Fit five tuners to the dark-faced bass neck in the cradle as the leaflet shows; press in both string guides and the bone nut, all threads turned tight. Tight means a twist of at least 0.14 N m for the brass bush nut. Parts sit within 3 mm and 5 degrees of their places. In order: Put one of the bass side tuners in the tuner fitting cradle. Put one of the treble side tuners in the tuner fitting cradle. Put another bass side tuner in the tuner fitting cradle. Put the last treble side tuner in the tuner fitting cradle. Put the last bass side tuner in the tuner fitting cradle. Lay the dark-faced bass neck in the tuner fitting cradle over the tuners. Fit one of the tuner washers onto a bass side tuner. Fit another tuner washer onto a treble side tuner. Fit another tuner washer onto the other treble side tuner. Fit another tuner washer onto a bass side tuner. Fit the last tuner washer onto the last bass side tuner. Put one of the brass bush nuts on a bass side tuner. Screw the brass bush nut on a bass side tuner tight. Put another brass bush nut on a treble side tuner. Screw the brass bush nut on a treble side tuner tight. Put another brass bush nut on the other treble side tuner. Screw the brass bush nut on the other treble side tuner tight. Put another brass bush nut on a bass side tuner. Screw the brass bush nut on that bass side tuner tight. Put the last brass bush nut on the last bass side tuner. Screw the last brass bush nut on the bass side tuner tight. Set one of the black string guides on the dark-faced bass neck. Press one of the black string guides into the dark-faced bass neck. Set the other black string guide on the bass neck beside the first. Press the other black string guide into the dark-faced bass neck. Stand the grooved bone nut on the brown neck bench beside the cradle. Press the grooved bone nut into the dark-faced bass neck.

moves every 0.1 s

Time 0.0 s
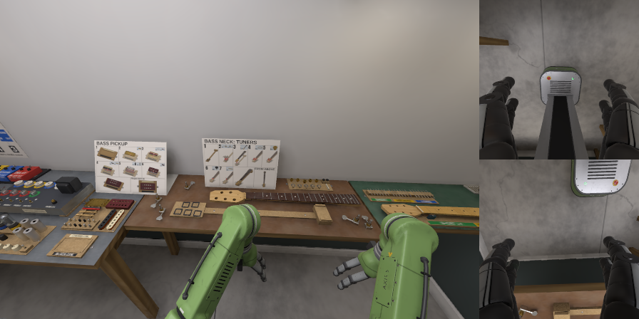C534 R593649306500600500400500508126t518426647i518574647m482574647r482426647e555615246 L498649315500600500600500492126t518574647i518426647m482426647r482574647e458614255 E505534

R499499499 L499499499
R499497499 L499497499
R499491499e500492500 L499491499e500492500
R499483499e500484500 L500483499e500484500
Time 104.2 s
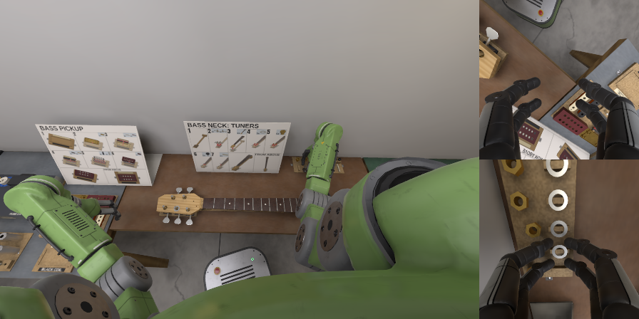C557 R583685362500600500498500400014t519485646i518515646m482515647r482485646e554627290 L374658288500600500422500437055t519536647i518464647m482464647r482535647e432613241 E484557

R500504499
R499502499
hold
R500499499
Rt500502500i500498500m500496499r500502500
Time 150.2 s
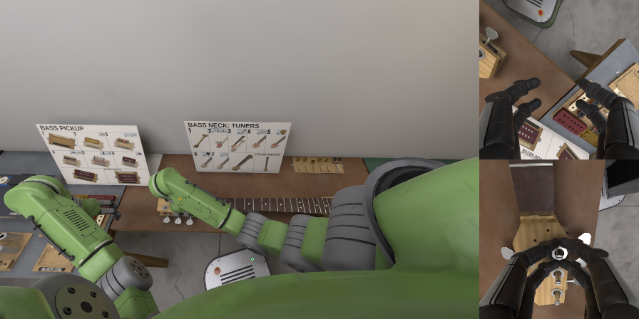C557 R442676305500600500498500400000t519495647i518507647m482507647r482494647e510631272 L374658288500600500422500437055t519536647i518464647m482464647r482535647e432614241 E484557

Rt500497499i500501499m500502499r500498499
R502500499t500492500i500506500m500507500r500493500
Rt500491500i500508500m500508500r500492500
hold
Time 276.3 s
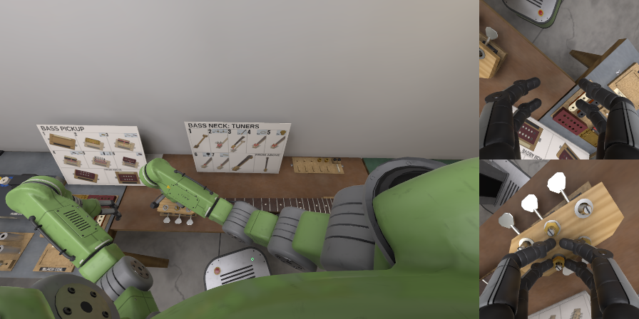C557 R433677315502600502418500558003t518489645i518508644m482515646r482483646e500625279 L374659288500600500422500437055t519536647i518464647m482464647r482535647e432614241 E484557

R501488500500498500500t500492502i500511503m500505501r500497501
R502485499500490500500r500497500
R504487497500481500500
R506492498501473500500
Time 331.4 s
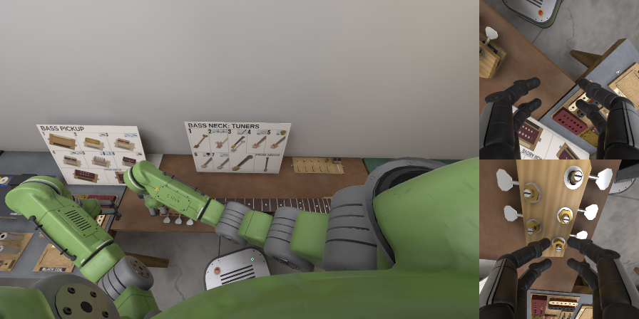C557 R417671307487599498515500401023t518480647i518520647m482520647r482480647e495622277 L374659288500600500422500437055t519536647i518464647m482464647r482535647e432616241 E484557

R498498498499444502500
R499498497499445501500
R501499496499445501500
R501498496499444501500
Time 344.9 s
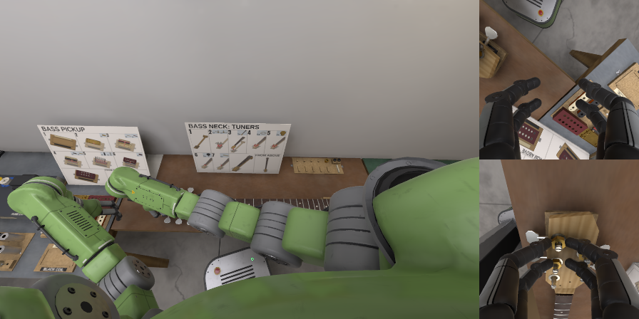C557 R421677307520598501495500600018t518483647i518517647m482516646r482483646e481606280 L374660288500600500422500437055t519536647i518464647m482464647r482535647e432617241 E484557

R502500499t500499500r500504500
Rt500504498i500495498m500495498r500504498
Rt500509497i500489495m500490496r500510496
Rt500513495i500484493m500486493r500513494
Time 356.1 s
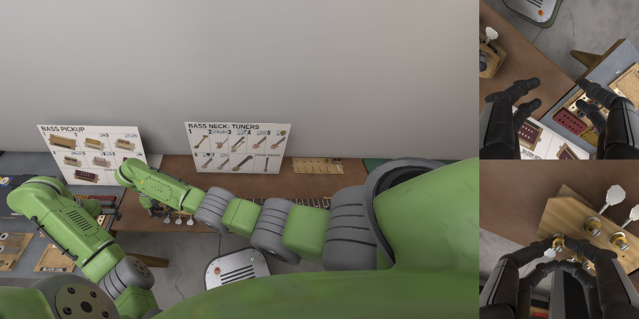C557 R419677304510598483585500552015t519484646i518515646m482506642r482494642e484609283 L374659288500600500422500437055t519536647i518464647m482464647r482535647e432617241 E484557

R498499498500527500500t500507498i500491497m500499500r500501500
R497499498500545500500
R496499499500553501500t500507498i500489496m500498500r500502500
R495500500500555501500t500509496i500487495m500496498r500504498
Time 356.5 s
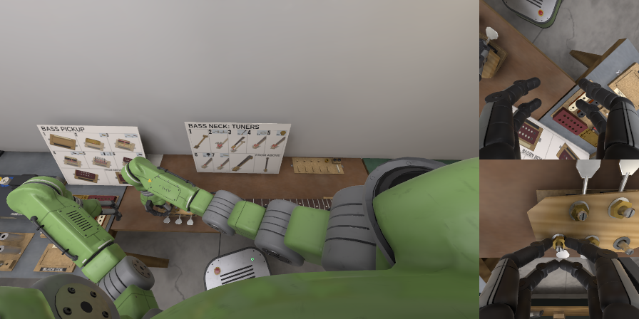C557 R417677303498598480600501490015t518484646i518516646m482507643r482493643e488614283 L374659288500600500422500437055t519536647i518464647m482464647r482535647e432617241 E484557

R495500501499555500500t500510496i500486494m500494497r500506497
R495499501499555500500t500511496i500484494m500493497r500507497
R496499502500555501500
R496499504500555501500
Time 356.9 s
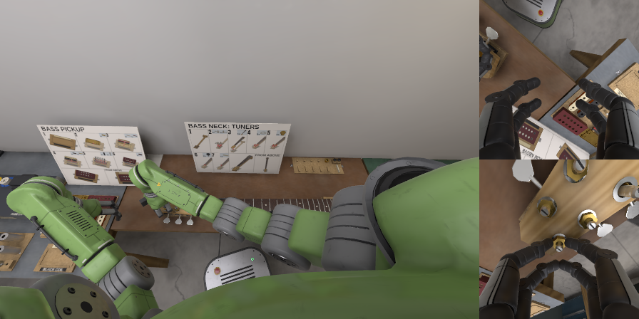C557 R414677305483598488562501421015t518485646i518516646m482506643r482494643e494621280 L374659288500600500422500437055t519536647i518464647m482464647r482535647e432617241 E484557

R497499505500555500500m500494497
R498499505500555500500
R500499506500555501500
R501499506500555501500
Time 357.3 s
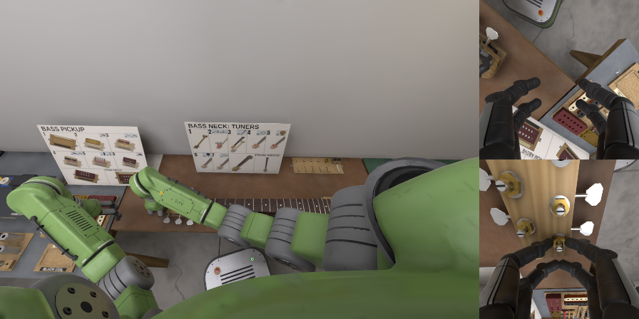C557 R413677308479598503486500401015t518485646i518516646m482506643r482494643e497624276 L374659288500600500422500437055t519536647i518464647m482464647r482535647e432617242 E484557

R502499506500555500500
R503499506500555500500
R504499505500555500500
R505499504500556500500
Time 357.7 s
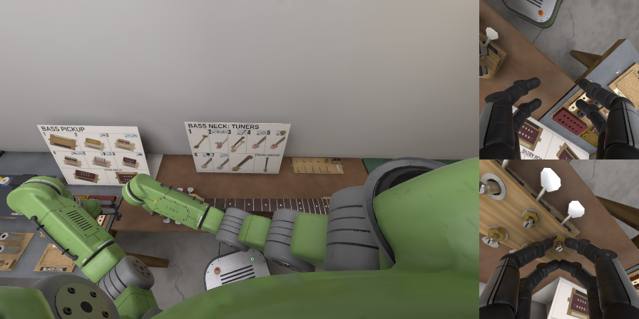C557 R415677311488598516419500441015t518485646i518515646m482506643r482494643e496624274 L374659288500600500422500437055t519536647i518464647m482464647r482535647e432617242 E484557

R506499503500555500500
R507499502500555500500
R507499501501556500500
R506498500501549500500t500507497i500490496m500496498r500504498
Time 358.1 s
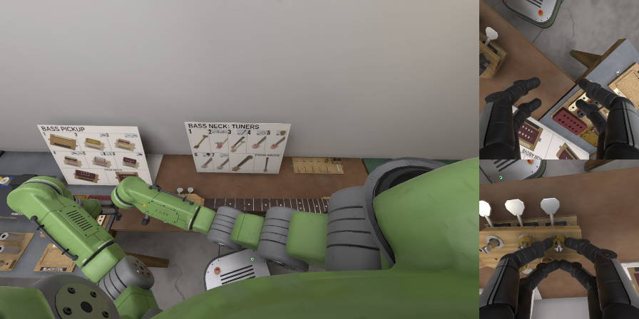C557 R418677311503598521402500518015t518484646i518515646m482506643r482494643e490621274 L374659289500600500422500437055t519536647i518464647m482464647r482535647e432617242 E484557

R504494500500528500500t500502500i500498500m500499500r500501500
R501490501500503500500t500499500i500501500m500501500r500499500
R498488501500474500500i500502500m500501500r500498500
R497491499500454500500t500497500i500504500m500503500r500497500
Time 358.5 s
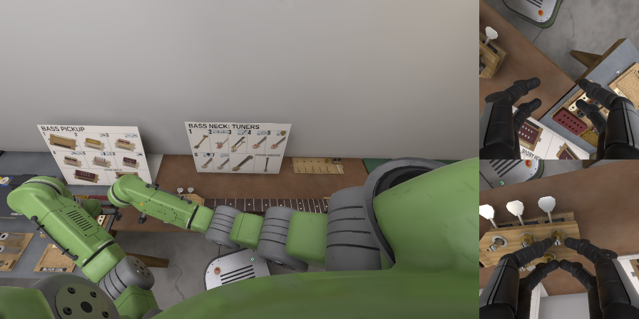C557 R418674311501598521400499507016t518483646i518516646m482507643r482492643e490620274 L374659288500600500422500437055t519536647i518464647m482464647r482535647e432617241 E484557

R496494499500446500500i500504500m500509502r500492502
R495498498501444500500t500498500m500510502r500491502
R495500496501444500500t500499500m500509502r500492502
R496500496500444500500t500499500m500505502r500495502
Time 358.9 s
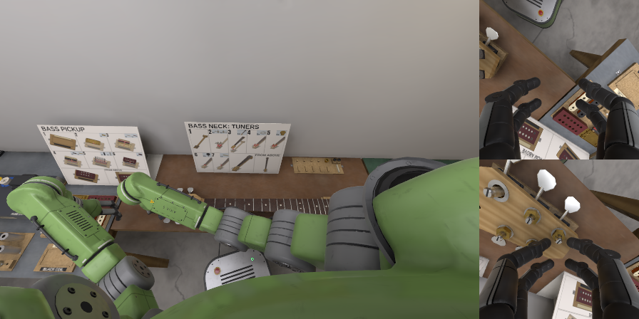C557 R414673310486598516427500432022t518481646i518519646m482517645r482483645e495623274 L374659288500600500422500437055t519536647i518464647m482464647r482535647e432617242 E484557

R497499495500444500500m500503501r500497501
R499499494500444500500m500502501r500498501
R500499493500445500500
R501499492500445500500
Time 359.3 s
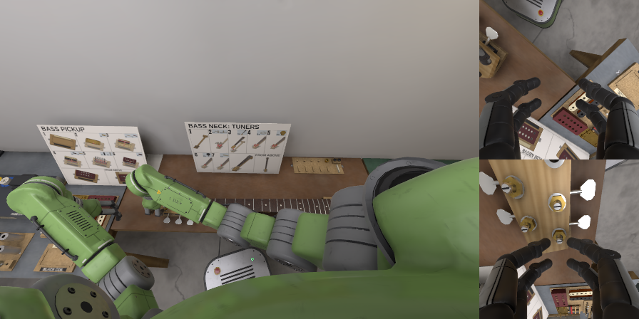C557 R413673307479598500499500400023t518480646i518519646m482519646r482481646e497623276 L374659288500600500422500437055t519536647i518464647m482464647r482535647e432617241 E484557

R502499493501444500500
R503499494500444500500
R504499494500444500500
R506500495500444500500
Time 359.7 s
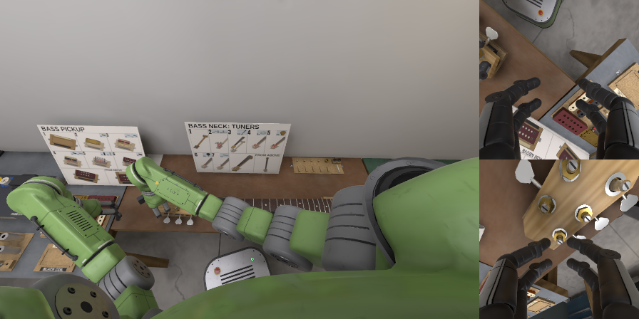C557 R414673304486598485573500431023t518480646i518519646m482519647r482481646e494619280 L374659288500600500422500437055t519536647i518464647m482464647r482535647e432617241 E484557

R507502495500444500500
R507505496500451500500
R504508498500472501500
R502509499t500504500i500497500m500496500r500504500
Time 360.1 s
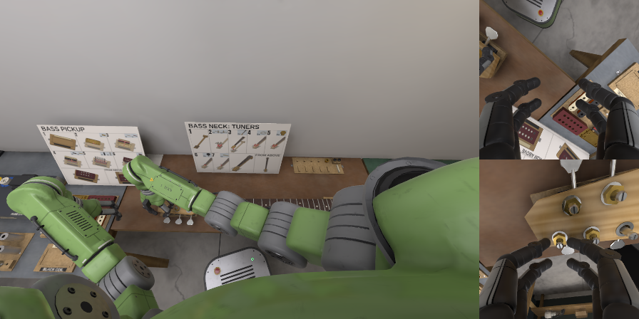C557 R417676303496598480598500481023t518480646i518519646m482519647r482481646e489614282 L374659288500600500422500437055t519536647i518464647m482464647r482535647e432617241 E484557

R502505499500499500500t500505500i500496500m500495500r500505500
R502501499t500505500m500495500
Rt500502500i500500501m500499500r500501500
R501500499t500504498i500494498m500494498r500506498
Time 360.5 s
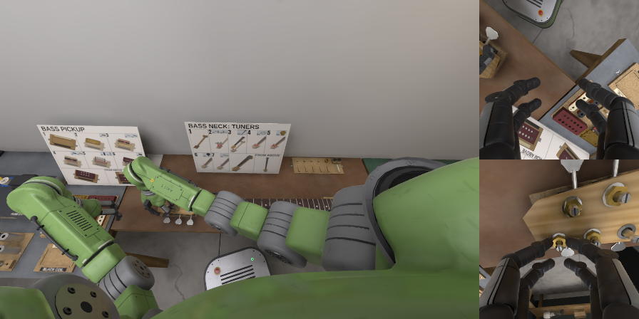C557 R416677303496598480598500481017t518484647i518517647m482515647r482485646e489615282 L374659288500600500422500437055t519536647i518464647m482464647r482535647e432617241 E484557

Rt500508496i500488495m500489495r500511495
Rt500511495i500483493m500485493r500515493
R501500500500506500500t500514494i500479491m500484492r500516492
R499499501500526500500t500520490i500470484m500480488r500520488
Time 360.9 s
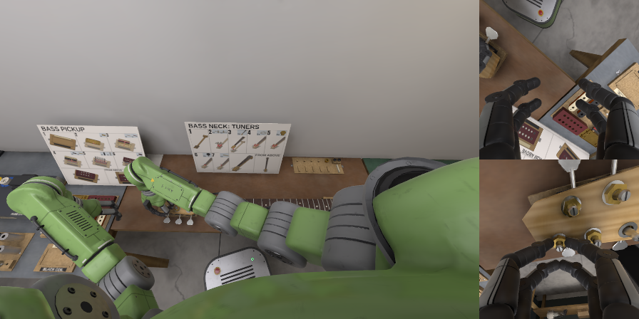C557 R416677303494598480596500473014t518486646i518516646m482506642r482494642e489615282 L374659288500600500422500437055t519536647i518464647m482464647r482535647e432617241 E484557

R497499502500545500500m500480489r500520489
R496499503500553501500t500521490i500470484m500480489r500520489
R497499504500555501500
R497499505500555500500
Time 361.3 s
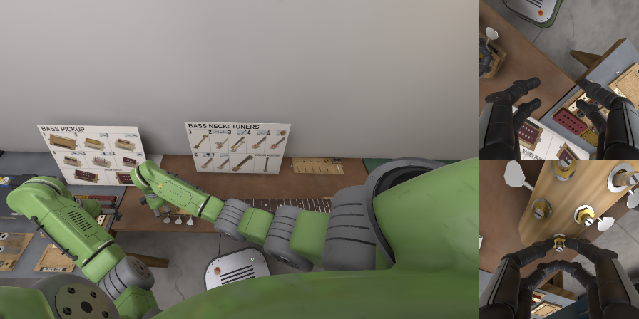C557 R414677305481598490550500413013t518486646i518515645m482505642r482495642e495621279 L374659288500600500422500437055t519536647i518464647m482464647r482535647e432617241 E484557

R498499505500554500500
R500499506500554500500t501519491i500471486m500481490r500519490
R501499506500555500500
R502499506500555500500i500472486m500482490r500518490
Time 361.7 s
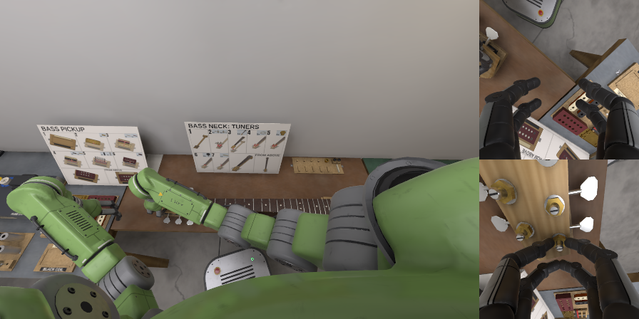C557 R413677309480598506473500404013t519487646i518515646m482505643r482495643e497624276 L374659288500600500422500437055t519536647i518464647m482464647r482535647e432617242 E484557

R503499505500555500500t500518492i500473487m500483491r500517491
R504499505500554500500t499517492i500474487m500484491r500516491
R505499504500554500500i500474488m500484492r500515492
R506499503500554500500t500517492i500475488m500485492
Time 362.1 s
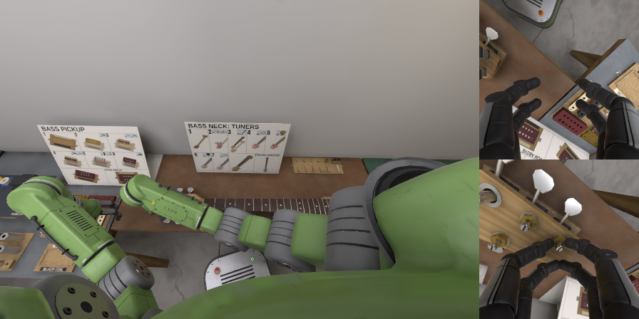C557 R415677311488598517418500443013t518486646i518515646m482505643r482495643e495624274 L374659288500600500422500437055t519536647i518464647m482464647r482535647e432617242 E484557

R506499502500555500500t500516493
R507499501500555500500
R506497500500548500500t500511496i500484494m500490496r500510496
R504494500500528500500t500503499i500496499m500498499r500502499
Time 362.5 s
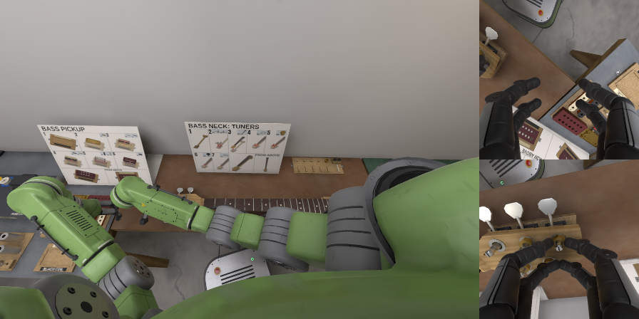C557 R418677311504598520402500521014t518485646i518515646m482506643r482495643e490620274 L374659289500600500422500437055t519536647i518464647m482464647r482535647e432617242 E484557

R501490500500504500500t500500499i500501500m500501500r500499500
R498488500500477500500t500499499i500503500
R497491499500457500500t500497500i500505501m500502500r500499500
R496495498500449500500t500496500i500505500m500504500r500496500
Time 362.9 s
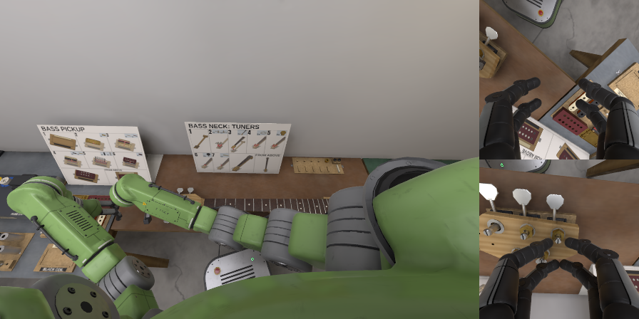C557 R417673311496598520402500482017t518484646i518517646m482508643r482493643e491621274 L374659288500600500422500437055t519536647i518464647m482464647r482535647e432617241 E484557

R496499497500448500500t500497501i500503501m500508502r500491502
R496503497501448500500m500509503r500490503
R497506497501455500500t500499501m500508503r500492503
R499510497500474500500t500499500r500495501
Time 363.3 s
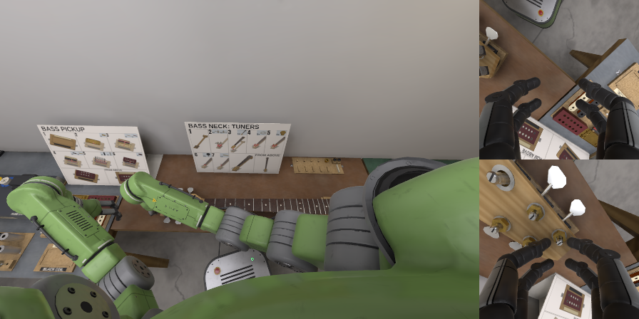C557 R414675310484598514435501424022t518481647i518519647m482517646r482483646e496623274 L374659288500600500422500437055t519536647i518464647m482464647r482535647e432617242 E484557

R500510498
R501508499m500502500r500498500
R502504500t500504500i500496500m500496500r500503500
R502503500500500500500m500495500
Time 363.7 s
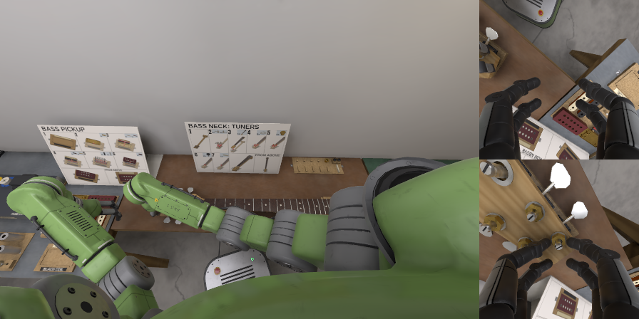C557 R414677310483598513438500422021t518482646i518519646m482517647r482482646e496624275 L374659288500600500422500437055t519536647i518464647m482464647r482535647e432617242 E484557

Rt500504500i500496500
Rt500500501i500495500m500495500r500504500
Rt500499500i500495500m500495500
Ri500500501m500495500r500504501
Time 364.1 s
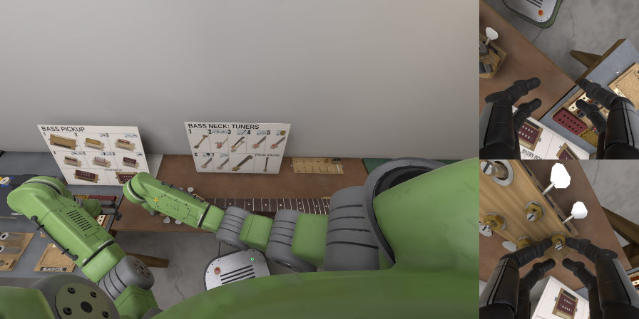C557 R413677310483598513438500422018t518483647i518517647m482511647r482486646e496624275 L374659289500600500422500437055t519536647i518464647m482464647r482535647e432617242 E484557

Ri500501500m500495500r500504501
Ri500501500m500495500r500504500
Rm500495500r500506500
Rr500506499
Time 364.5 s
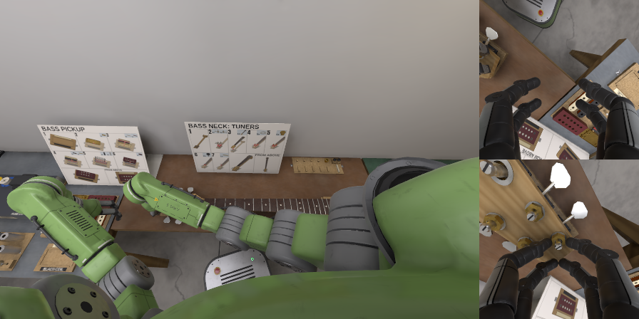C557 R413677310483598513438500422018t518483646i518517646m482506647r482491647e496624275 L374659289500600500422500437055t519536647i518464647m482464647r482535647e432617242 E484557

Rr500505500
Rt500507498i500490497m500489495r500510495
Rt500517493i500476489m500475485r500523486
Rt500525487i500464480m500464474r500534476
Rt500524487i500465480m500465474r500534476
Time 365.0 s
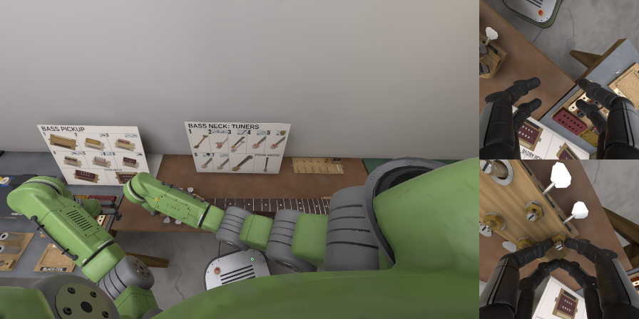C557 R414677310484598513438500422013t518486645i518515645m482504646r482494646e496624275 L374659289500600500422500437055t519536647i518464647m482464647r482535647e432617242 E484557

Rm500465475
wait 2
R504503500500514500500
R505504500500525500500
R505504500500520500500
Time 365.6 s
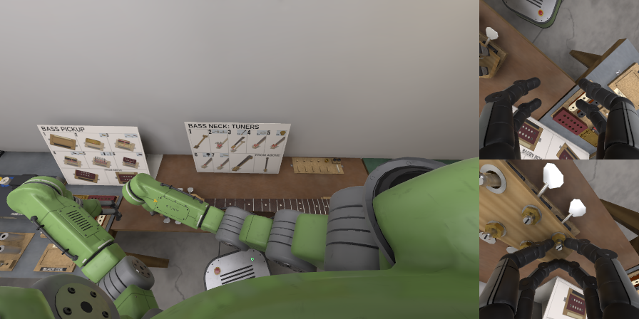C557 R414677311485598515429500430012t518486645i518515645m482504646r482494646e495624274 L374659288500600500422500437055t519536647i518464647m482464647r482535647e432617242 E484557

hold
hold
hold
R504504499500512500500
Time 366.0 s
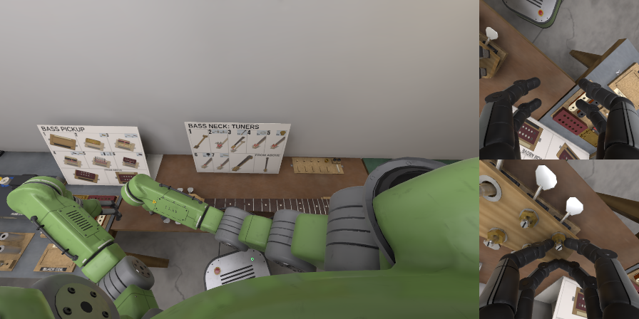C557 R414677311487598516421500438012t518486645i518515645m482504646r482494646e495623274 L374659288500600500422500437055t519536647i518464647m482464647r482535647e432617242 E484557

R505504500500523500500
R505504499500527500500
R505504499500528500500
R506504499500528500500
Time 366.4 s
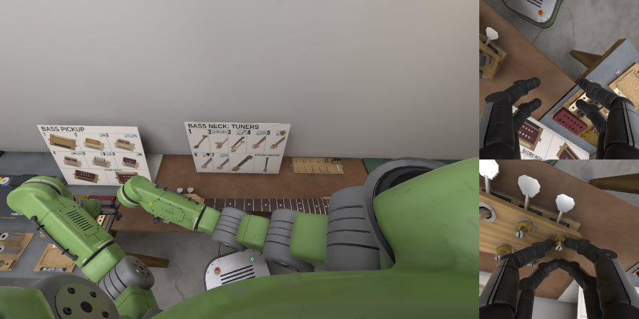C557 R415677311492598520407499464012t518486645i518514645m482504646r482494646e493622274 L374659288500600500422500437055t519536647i518464647m482464647r482535647e432617242 E484557

R505504499500526500500
R504504498500517499500
hold
hold
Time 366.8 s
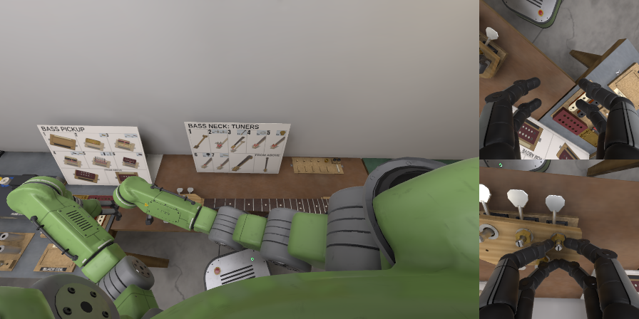C557 R417677312498598521400500492012t517486645i518514645m482504646r482494646e491621274 L374659288500600500422500437055t519536647i518464647m482464647r482535647e432617242 E484557

R504504498500511500500
R505504498500521500500
R505504498500525500500
R505504498500524500500
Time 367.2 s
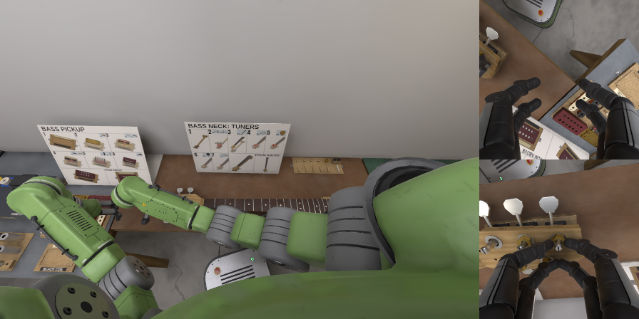C557 R417677312503598520401500514012t517486645i518514645m482504646r482494646e489620275 L374659288500600500422500437055t519536647i518464647m482464647r482535647e432617242 E484557

R504503498500516500500t502524488i499466481
Ri498466481
R502503498501503500500i498466481
Ri498466481
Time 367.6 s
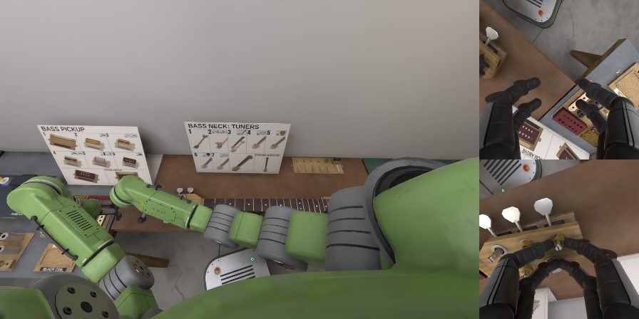C557 R418677312505598520404499527012t517486645i518514645m482504646r482494646e488619275 L374659288500600500422500437055t519536647i518464647m482464647r482535647e432617242 E484557

Ri498466481
R502504498500503500500i498466481
R503504498500512500500i498466481
R503504497500519500500i498466481
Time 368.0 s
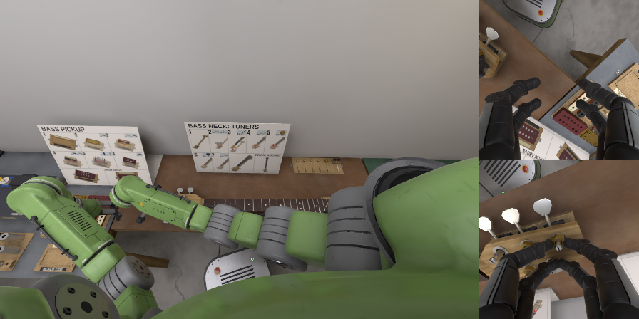C557 R418677312506598520405499530012t517486645i518514645m482504646r482494646e488619275 L374659288500600500422500437055t519536647i518464647m482464647r482535647e432617242 E484557

R503504497500515499500i498466481
Ri497467481
R502504498500503500500i497467481
Ri497467481
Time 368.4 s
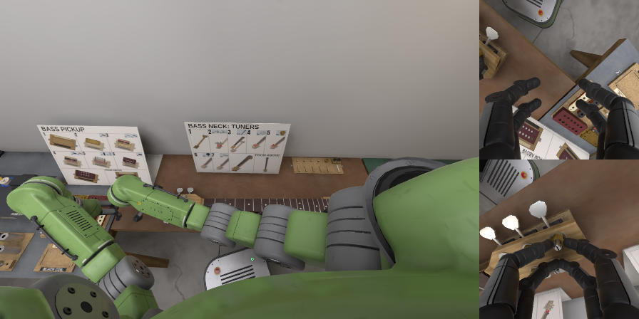C557 R419677311509598518410500544013t517485646i518514645m482504646r482495645e486617275 L374659288500600500422500437055t519536647i518464647m482464647r482535647e432617242 E484557

R501499499500500500500i497467481
Ri497467482
Rt502525487i497468482
Rt501522489i500472484m500466477r500532479
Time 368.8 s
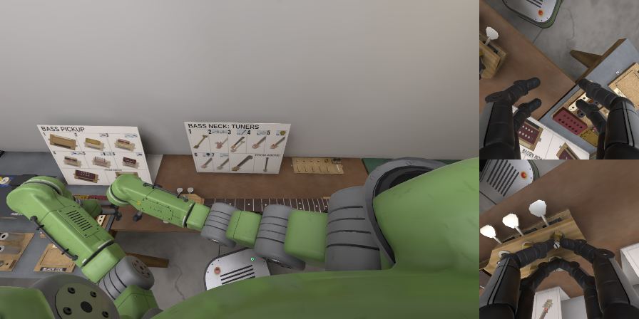C557 R418676312508598518410500543005t518489644i518510644m482504646r482495645e486617275 L374659288500600500422500437055t519536647i518464647m482464647r482535647e432617242 E484557

Ri500471483m500465476r500533478
Ri500472483m500467476r500532478
Rt501512495i500482491m500480487r500519488
Rt501499500i500499499m500503497r500497498
Rt501492502i500509502m500517501r500485501
